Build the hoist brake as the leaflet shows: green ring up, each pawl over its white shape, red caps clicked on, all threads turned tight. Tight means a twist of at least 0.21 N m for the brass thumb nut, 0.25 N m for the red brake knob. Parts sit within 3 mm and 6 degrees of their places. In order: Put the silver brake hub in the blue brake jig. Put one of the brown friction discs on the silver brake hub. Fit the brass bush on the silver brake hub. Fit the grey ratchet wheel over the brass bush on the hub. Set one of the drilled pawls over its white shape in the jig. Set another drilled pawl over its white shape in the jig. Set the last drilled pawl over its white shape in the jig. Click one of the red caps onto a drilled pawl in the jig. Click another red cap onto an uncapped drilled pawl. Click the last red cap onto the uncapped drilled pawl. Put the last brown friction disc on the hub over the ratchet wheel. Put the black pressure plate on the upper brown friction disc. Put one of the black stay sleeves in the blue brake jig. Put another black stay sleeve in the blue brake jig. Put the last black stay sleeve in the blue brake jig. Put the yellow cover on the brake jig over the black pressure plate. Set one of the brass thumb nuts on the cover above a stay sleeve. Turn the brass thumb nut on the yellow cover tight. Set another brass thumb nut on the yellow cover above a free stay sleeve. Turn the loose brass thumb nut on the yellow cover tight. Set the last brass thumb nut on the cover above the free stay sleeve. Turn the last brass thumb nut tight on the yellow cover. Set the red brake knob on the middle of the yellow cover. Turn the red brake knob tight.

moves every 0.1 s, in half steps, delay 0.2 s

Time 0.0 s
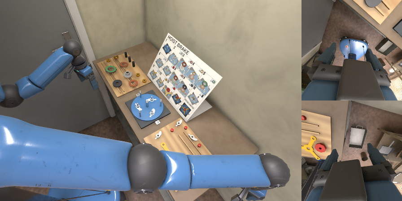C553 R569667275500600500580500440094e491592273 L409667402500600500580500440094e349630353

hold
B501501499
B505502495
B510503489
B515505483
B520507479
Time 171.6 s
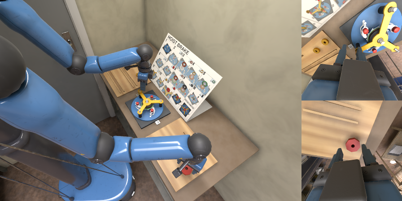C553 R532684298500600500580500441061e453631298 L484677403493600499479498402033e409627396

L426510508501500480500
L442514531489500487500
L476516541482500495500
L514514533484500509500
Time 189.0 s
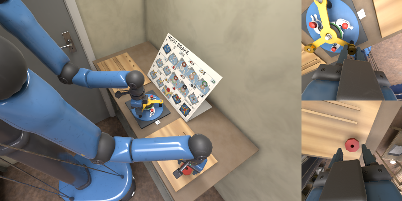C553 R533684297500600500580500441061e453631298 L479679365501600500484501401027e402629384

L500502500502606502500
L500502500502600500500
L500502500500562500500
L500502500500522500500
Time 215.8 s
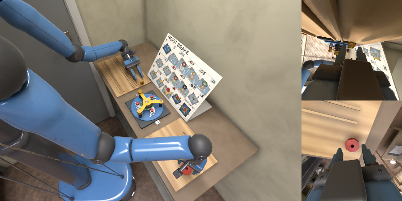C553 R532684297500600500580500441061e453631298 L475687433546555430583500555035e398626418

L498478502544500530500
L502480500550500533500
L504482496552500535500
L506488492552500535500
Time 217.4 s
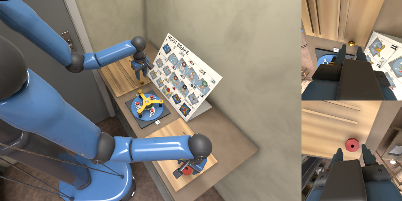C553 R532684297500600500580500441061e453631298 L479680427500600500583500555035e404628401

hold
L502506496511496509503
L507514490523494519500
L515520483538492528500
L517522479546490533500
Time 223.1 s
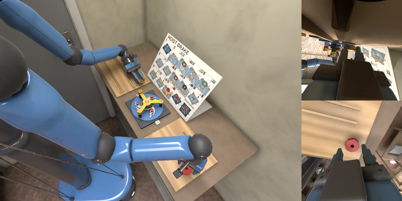C553 R533684297500600500580500441061e453631298 L479690427554550432578500563025e396628414

hold
L500500500
hold
L500500500500500500510
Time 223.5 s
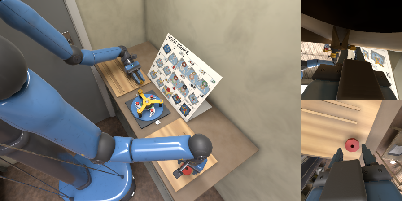C553 R533684297500600500580500441061e453631298 L479691427554550432578500562025e397628415

L500500500500500500509
hold
hold
L500500500
hold
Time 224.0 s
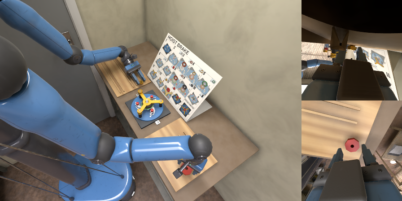C553 R533684297500600500580500441061e453631298 L479691427554550432578500562035e397628415

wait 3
L491492511
L481484523
L479480525
L483482521
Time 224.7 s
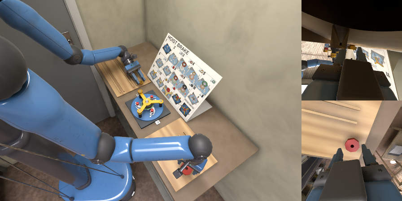C553 R533684297500600500580500441061e453631298 L478691428554550432578500563034e396628415

L491482511504500504500
L498480502513500509500
L502484496527500522500
L502490496542500534500
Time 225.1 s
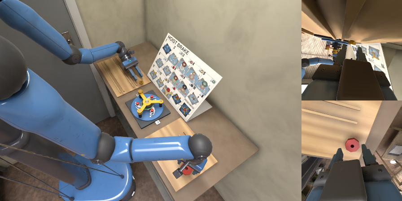C553 R532684297500600500580500441061e453631298 L475687432554552433578500563034e394628415

L502494496548500537500
L504498496548500539500
L504502494548500539500
L506502496548500539500
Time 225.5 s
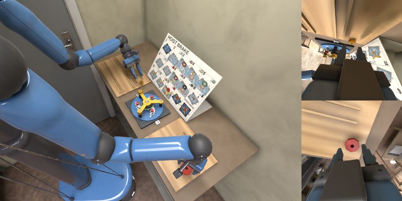C553 R533684297500600500580500441061e453631298 L475684432539579452578500563034e392631408

L506504496548500537500
L506502494546500535500
L507500490531500524500
L509500487513500511500
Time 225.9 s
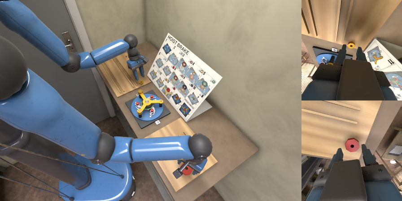C553 R533684297500600500580500441061e453631298 L476685430512598485578500563034e398630403

L506500492
L500500498500502500500
L498500500
L500500500500500500500
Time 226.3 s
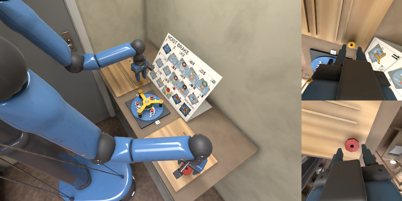C553 R533684297500600500580500441061e453631298 L478685428500600500578500563034e403629402

hold
hold
hold
hold
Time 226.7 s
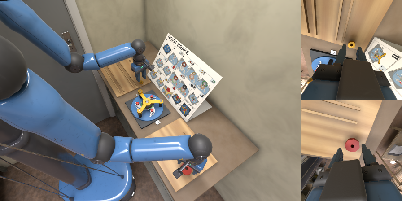C553 R532684297500600500580500441061e453631298 L478685428500600500578500563034e403629402

L498500500500500500504
hold
L500500500500496500500
L500502500500480500500
L500504500500464500500
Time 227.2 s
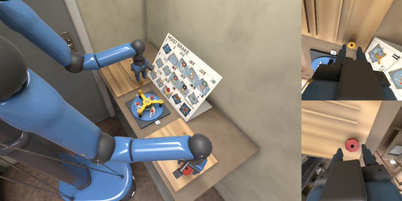C553 R533684297500600500580500441061e453631298 L478685428500600500578500563034e403629402

L498506500500454500500
L500508500500448500500
L500510500500444500500
L500512500500446500500
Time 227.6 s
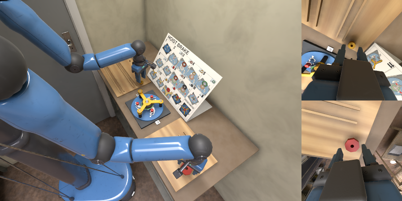C553 R533684297500600500580500441061e453631298 L478686428500600500556500583038e403629402

L498522500500456500500
L500528500500468500500
L500526500500482498500
L500520500
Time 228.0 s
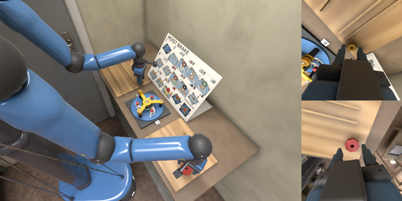C553 R533684297500600500580500441061e453631298 L478690428500600500523500597038e403629402

L498512500500500500500
hold
hold
L500498500500500500479
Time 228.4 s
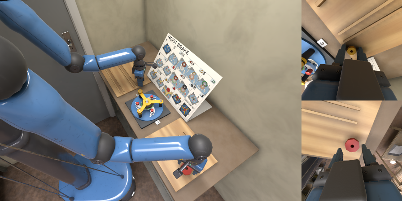C553 R533684297500600500580500441061e453631298 L478694428500600500518500598038e403629402

hold
hold
hold
hold
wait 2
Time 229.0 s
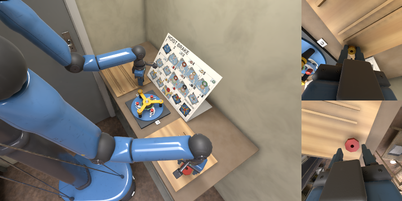C553 R533684297500600500580500441061e453631298 L478694428500600500518500598025e403629402

L500500498500500500490
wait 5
L500480500
L500458500
L504428496500502500500
L507408486500504500500
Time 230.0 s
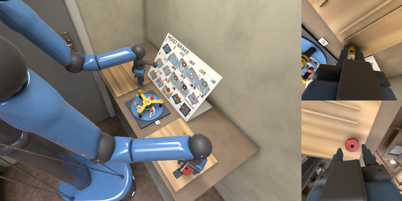C553 R533684297500600500580500441061e453631298 L478691428500600500518500598025e403629402

L518422467500508500500
L531452448500510502500
L548476427500510502500
L557492411500510500500
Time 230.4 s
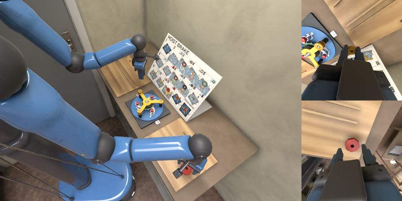C553 R532684297500600500580500441061e453631298 L481675423500600500522500598025e404628401

L560500402500510500500
L562500400498510500500
L559498404498510498500
L553498413500510498500
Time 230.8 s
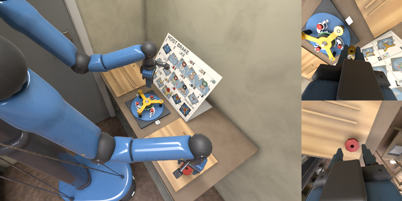C553 R533684297500600500580500441061e453631298 L494673403499600500530500596025e413625396

L544500427500508498500
L535500446
L520506469498502500500
L509510483
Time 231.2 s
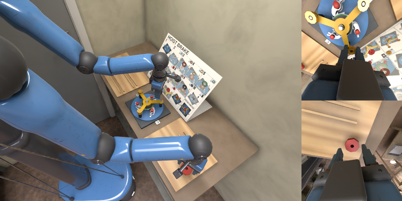C553 R533684297500600500580500441061e453631298 L505673385500600500536500593025e424618389

hold
L500500500
hold
hold
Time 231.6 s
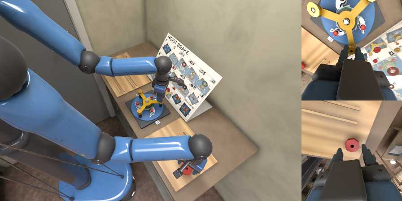C553 R533684297500600500580500441061e453631298 L507675382500600500536500593025e427616387

hold
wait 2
L500506500
L500512500502500500500
L500514500
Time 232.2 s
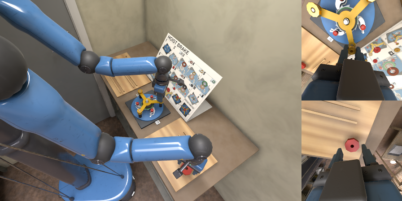C553 R533684297500600500580500441061e453631298 L507675382500600500536500593025e427616388

L500512500
L500512500
L500512500500508500500
L500506500500546500500
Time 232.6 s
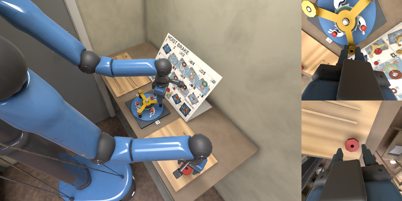C553 R533684297500600500580500441061e453631298 L507678382500600500536500593025e428616387

L500502500500588500500
L500502500500606500500
L500502500500600500500
L500502500500562500500
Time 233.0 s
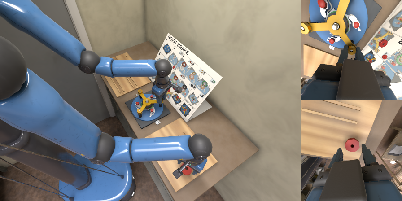C553 R532684297500600500580500441061e453631298 L507679382500600500574500568025e428616387

L500502500500522500500
hold
hold
L500502500500500500510
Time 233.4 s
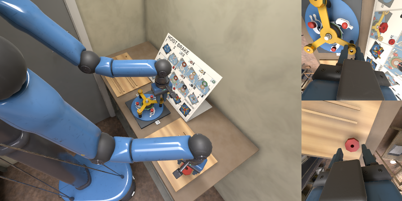C553 R532684297500600500580500441061e453631298 L507679382500600500594500535025e428616387

L500502500500500500509
hold
hold
hold
hold
